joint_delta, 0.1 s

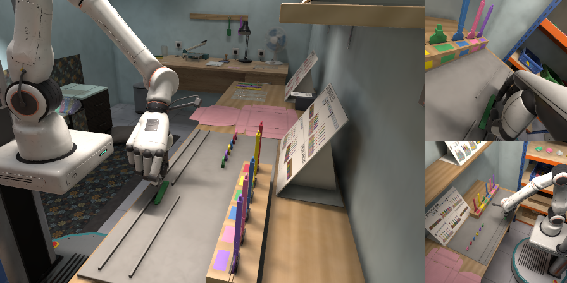R joints -16 7 134 153 -66 -30, 451 -30 853, 0 0 -100, 10 -100 0, 11, tips 25 43 155, 25 90 157, 9 62 105, -14 57 93, -31 55 84. Torso joints 472. Base. Camera 743 -712 1315, -18 89 -42, 98 21 3

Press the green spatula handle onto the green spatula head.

R501511502489512508501t500500500i500500500m500500499r500500500l500500500 B500500500
